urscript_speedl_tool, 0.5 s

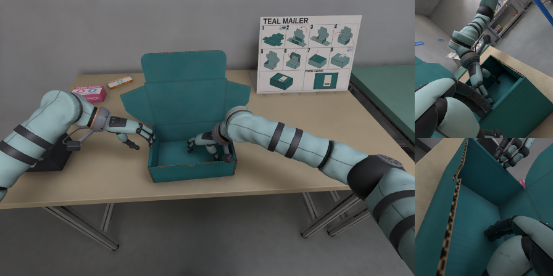R -13 513 378, -2 100 2, -91 -2 41, 81, tips 14 -7 103, 18 89 104, 4 89 106. L -185 434 356, 27 96 4, -95 28 -11, 29, tips 13 -18 105, 17 -60 105, 3 -60 106. Base. Head 0 42. Camera 527, 0 75 66, 100 0 0

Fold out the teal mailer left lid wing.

speedl(in_tool([0.000, 0.001, 0.001, 0.00, 0.00, 0.00]), a=5) # right
rq_move(39) # right
set_thumb([0.000, 0.000, 0.000]) # right
set_index([0.000, 0.000, 0.000]) # right
set_middle([-0.002, 0.001, -0.001]) # right
speedl(in_tool([-0.013, 0.007, -0.129, -0.08, -0.06, -0.31]), a=5) # left
rq_move(161) # left
set_thumb([0.000, 0.000, 0.000]) # left
set_index([0.000, 0.000, 0.000]) # left
set_middle([0.000, -0.001, -0.003]) # left
set_base([0.000, 0.000, 0.000])
set_head([0.00, 0.00])
